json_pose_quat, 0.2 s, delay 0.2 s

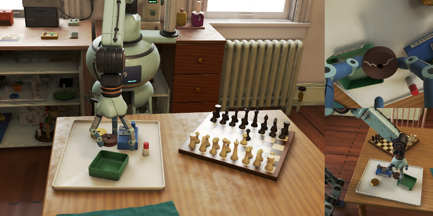R 624 -61 75, 5 0 -100, -37 93 -2, 80, tips 0 -35 147, 30 22 147, -62 36 147. Base. Camera 1693 -67 702, -89 13 -43, 12 99 4
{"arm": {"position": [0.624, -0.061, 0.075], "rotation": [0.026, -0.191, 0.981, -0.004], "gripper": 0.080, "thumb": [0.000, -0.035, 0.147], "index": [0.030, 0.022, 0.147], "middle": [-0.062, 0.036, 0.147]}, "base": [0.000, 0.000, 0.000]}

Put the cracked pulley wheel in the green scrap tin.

{"arm": {"position": [0.675, -0.061, 0.073], "rotation": [0.043, -0.052, 0.998, -0.007], "gripper": 0.065, "thumb": [0.000, -0.020, 0.144], "index": [0.017, 0.004, 0.141], "middle": [-0.062, 0.037, 0.146]}}
